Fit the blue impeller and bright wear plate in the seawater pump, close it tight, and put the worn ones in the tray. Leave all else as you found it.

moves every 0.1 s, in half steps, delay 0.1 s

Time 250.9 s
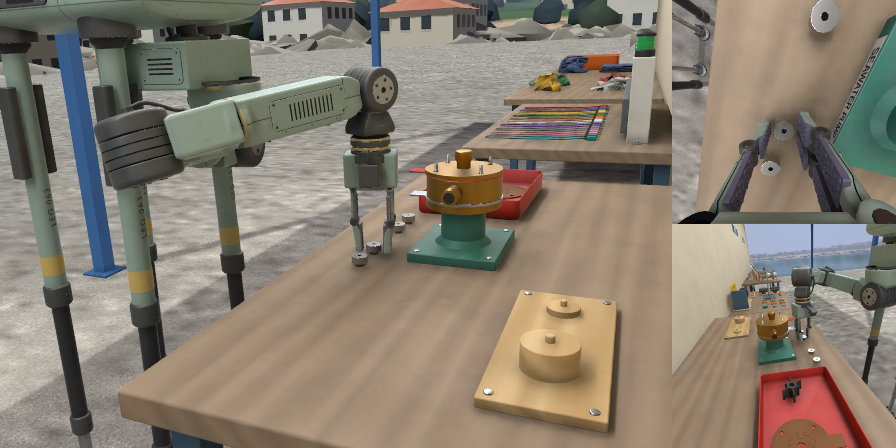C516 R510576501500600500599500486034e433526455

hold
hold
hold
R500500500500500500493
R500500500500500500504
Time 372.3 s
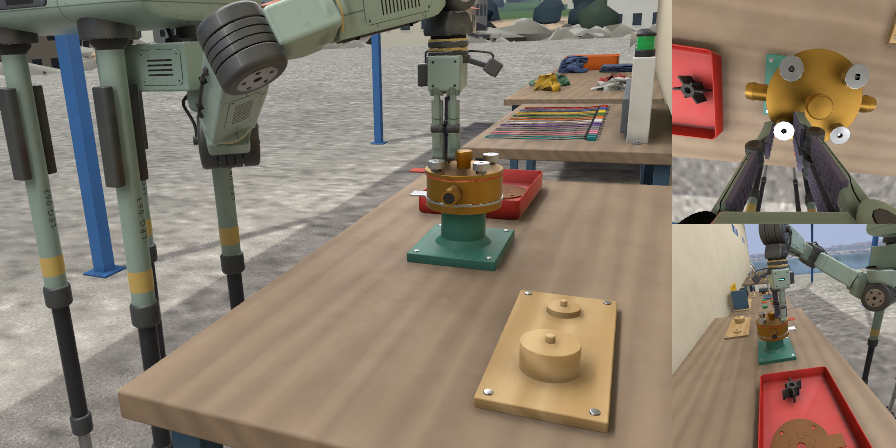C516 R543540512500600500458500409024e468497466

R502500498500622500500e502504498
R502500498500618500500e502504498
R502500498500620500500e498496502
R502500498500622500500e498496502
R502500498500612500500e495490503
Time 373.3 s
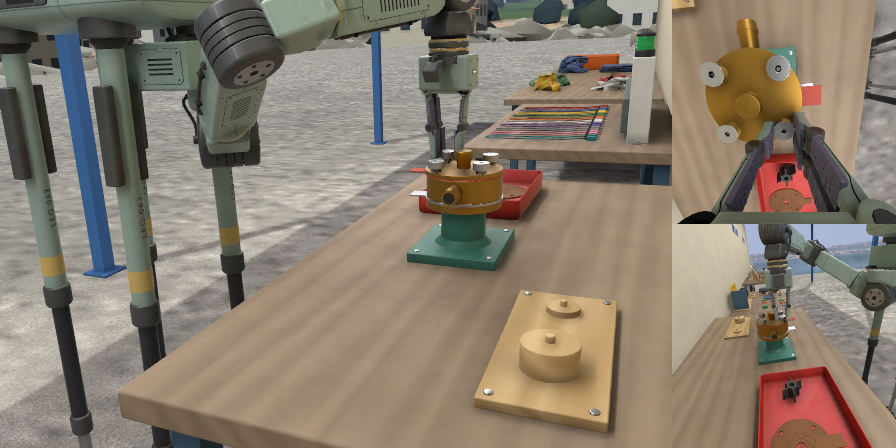C516 R543540513500600500413500550024e467495466

R500500498500470500500
R500500498500434500500e518536486
R500500500500400500500
R502502500500384500500
R500502500500378500500e515528494
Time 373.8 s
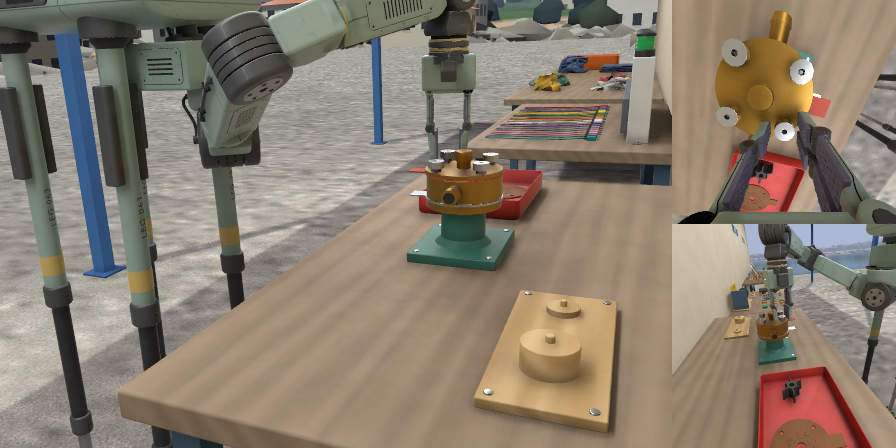C516 R543540512500600500400500507034e470501464

R500500500500380500500e508514497
R498498500500380500500e502506498
R500500500500380500500e498494502
R500502500500380500500e500500500
R500500500500380500500e500500500
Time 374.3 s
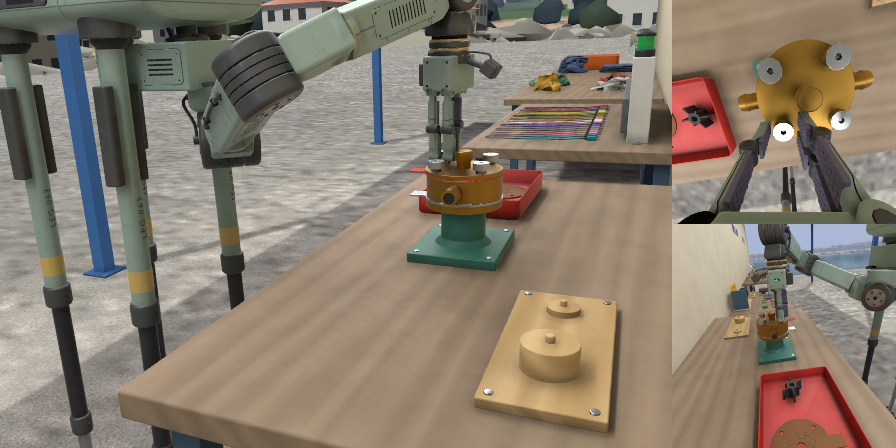C516 R543540512500600500450500413034e472505463

R506500499500380498500e502506498
R504500501500380498500e502502500
R500498502500376498500e496494501
R498500500500378500500e500500500
R500502500500380500500e500504498
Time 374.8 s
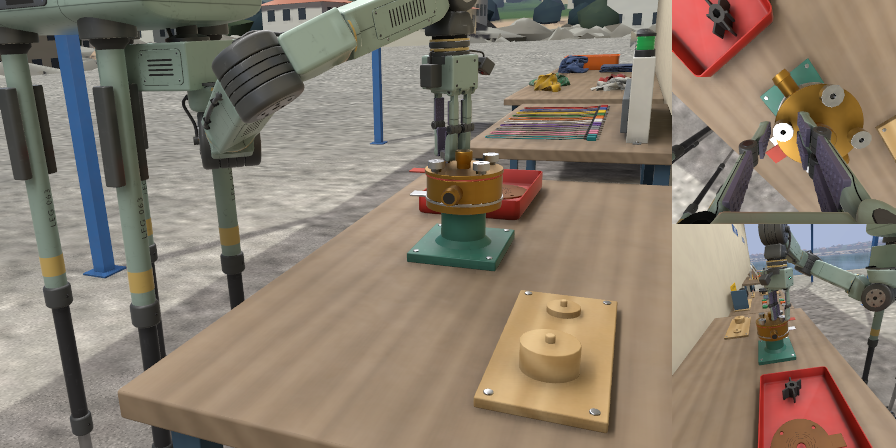C516 R543540512500600500555500417034e472505463

R500500500500380500500e498494502
R500500498500378500500e500500500
R500500500500378500500e500500500
R500500500500380500500e498494502
R500500500500380500500e500500500
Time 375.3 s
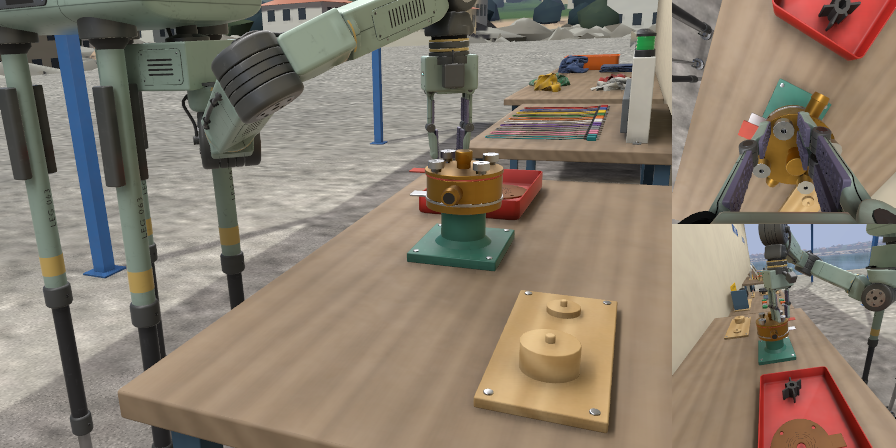C516 R543540512500600500599500513034e472506463

R500500500500378500500e500500500
R500500500500380500500e504508499
R500500500500378500500e502504498
R500500500500376500500e500500500
R500500500500388500500e500500500
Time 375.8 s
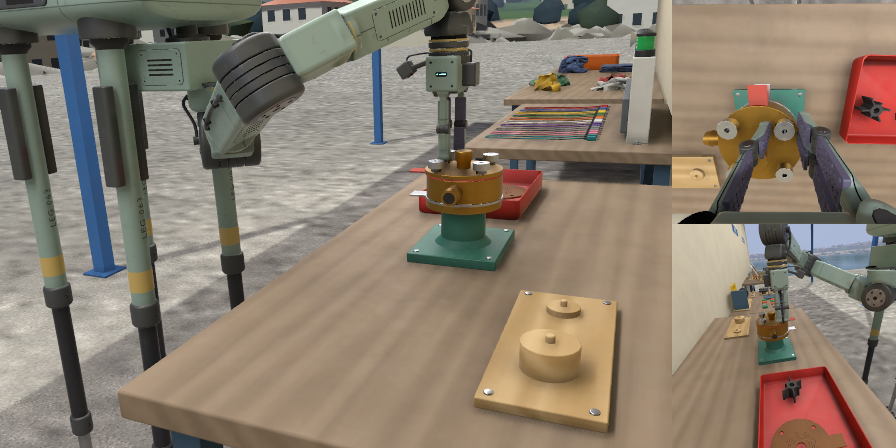C516 R543540512500600500533500595034e472506463

R500500500500428500500
R502500500500472500500
hold
hold
R498500500500512500486
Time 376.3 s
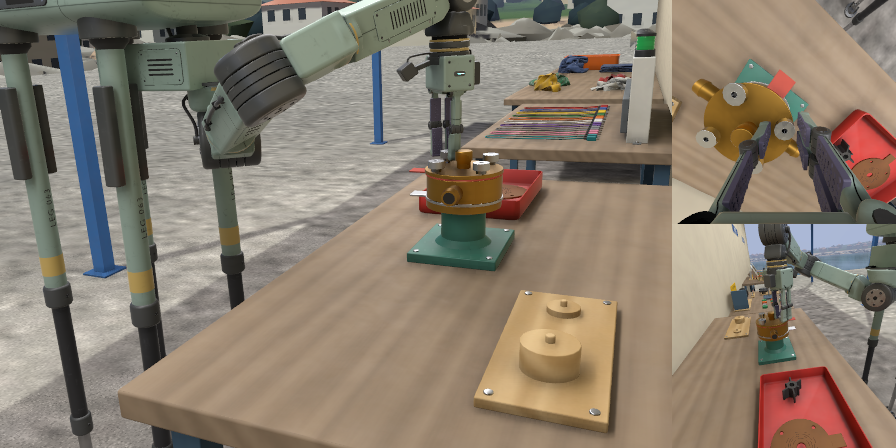C516 R543540512500600500479500598034e473507463

R498500500500528500500
R500500500500564500500e483468508
R500500500500600500500
R500500500500616500500
R500500500500620500500e486472510
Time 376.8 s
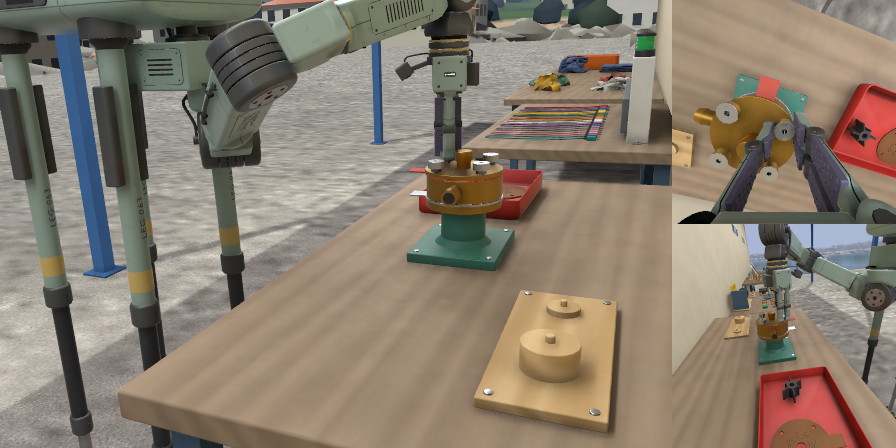C516 R543540512500600500524500597024e470501464

R500500500500622500500e498496502
R502500500500624500500e502500500
R502500500500622500500e500498500
R502500500500622500500e504504499
R502500500500620500500e500496502
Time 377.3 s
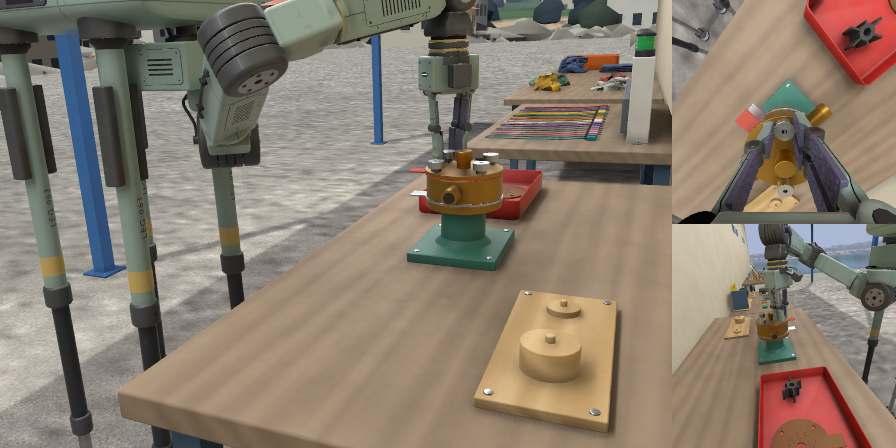C516 R543540512500600500598500522024e468497465

R502500498500620500500e499494504
R502500498500622500500e502502500
R502500498500624500500e502502500
R502500498500624500500e502498502
R502500498500620500500e504504499
